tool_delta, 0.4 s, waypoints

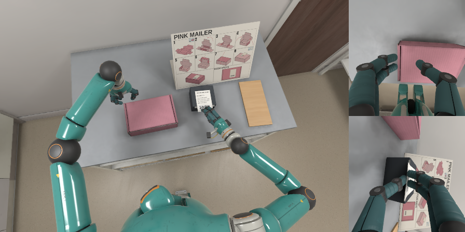R 162 911 325, -53 31 79, -19 -95 25, 0, tips 0 -6 145, 12 8 146, -12 7 146. L -209 826 352, 0 100 0, 98 0 21, 37, tips 0 27 145, 12 -27 146, -12 -27 147. Base. Camera 1852, 1 95 31, 100 -1 0

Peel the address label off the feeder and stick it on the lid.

R509527472501500499501t500509495i500492497m500495498 L500500500500500500499t500501500i500500500m500500500 B499500500
